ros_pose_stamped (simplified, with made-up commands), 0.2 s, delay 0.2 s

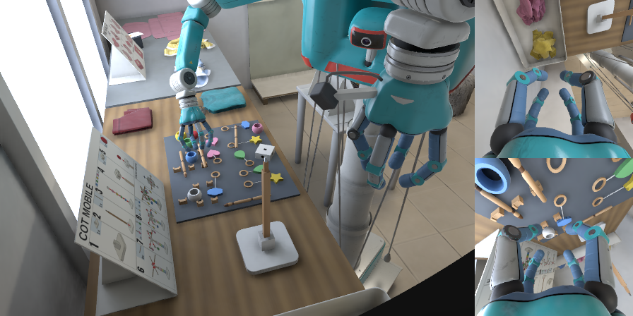R 400 -380 119, 28 48 -83, 23 81 55, 52, tips 0 -33 123, 33 0 123, 0 33 123, -33 0 123. L 604 256 495, 0 0 -100, 0 -100 0, 30, tips 0 22 123, 22 0 123, 0 -22 123, -22 0 123. Base. Camera 946 348 771, -55 -56 -62, -68 73 -6
right_pose: {position: {x: 0.4000, y: -0.3796, z: 0.1193}, orientation: {x: 0.153, y: 0.944, z: 0.272, w: 0.103}}
right_gripper: {position: 0.0522}
right_thumb: {thumb_x: 0.0000, thumb_y: -0.0327, thumb_z: 0.1229}
right_index: {index_x: 0.0326, index_y: 0.0000, index_z: 0.1231}
right_middle: {middle_x: 0.0000, middle_y: 0.0328, middle_z: 0.1231}
right_ring: {ring_x: -0.0328, ring_y: 0.0000, ring_z: 0.1232}
left_pose: {position: {x: 0.6043, y: 0.2563, z: 0.4950}, orientation: {x: -1.000, y: 0.000, z: 0.001, w: 0.000}}
left_gripper: {position: 0.0301}
left_thumb: {thumb_x: 0.0000, thumb_y: 0.0219, thumb_z: 0.1234}
left_index: {index_x: 0.0218, index_y: 0.0000, index_z: 0.1228}
left_middle: {middle_x: 0.0000, middle_y: -0.0215, middle_z: 0.1230}
left_ring: {ring_x: -0.0218, ring_y: 0.0000, ring_z: 0.1228}
base: {forward: 0.0000, left: 0.0000, turn_left: 0.000}

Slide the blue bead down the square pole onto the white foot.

right_pose: {position: {x: 0.3870, y: -0.4352, z: 0.1026}, orientation: {x: -0.036, y: 0.994, z: 0.087, w: 0.055}}
right_gripper: {position: 0.0525}
right_thumb: {thumb_x: 0.0000, thumb_y: -0.0328, thumb_z: 0.1229}
right_index: {index_x: 0.0329, index_y: 0.0000, index_z: 0.1232}
right_middle: {middle_x: 0.0000, middle_y: 0.0337, middle_z: 0.1231}
right_ring: {ring_x: -0.0336, ring_y: 0.0000, ring_z: 0.1232}
left_pose: {position: {x: 0.6042, y: 0.2563, z: 0.4950}, orientation: {x: -1.000, y: 0.000, z: 0.001, w: 0.000}}
left_gripper: {position: 0.0302}
left_index: {index_x: 0.0221, index_y: 0.0000, index_z: 0.1228}
left_middle: {middle_x: 0.0000, middle_y: -0.0220, middle_z: 0.1227}
left_ring: {ring_x: -0.0220, ring_y: 0.0000, ring_z: 0.1228}
base: {forward: 0.0000, left: 0.0000, turn_left: -0.001}
